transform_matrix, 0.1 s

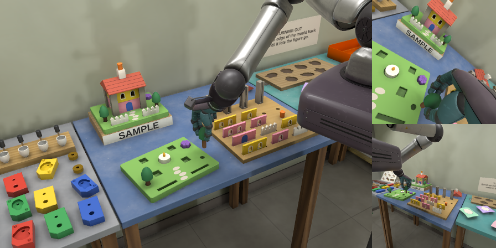R 457 129 89, 0 0 -100, 97 -25 0, 26, tips 15 25 125, 24 65 126, 6 67 125, -10 42 58, -22 42 52. Base. Camera -181 748 671, 64 -56 -52, -67 -74 -4
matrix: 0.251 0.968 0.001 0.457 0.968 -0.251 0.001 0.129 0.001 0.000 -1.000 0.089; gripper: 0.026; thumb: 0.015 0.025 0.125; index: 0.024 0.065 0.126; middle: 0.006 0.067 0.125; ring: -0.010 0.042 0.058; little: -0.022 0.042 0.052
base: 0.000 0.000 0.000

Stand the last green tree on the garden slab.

matrix: 0.251 0.968 0.001 0.456 0.968 -0.251 0.004 0.141 0.004 0.000 -1.000 0.068; gripper: 0.011; thumb: 0.016 0.033 0.123; index: 0.024 0.062 0.125; middle: 0.006 0.062 0.124; little: -0.021 0.042 0.052
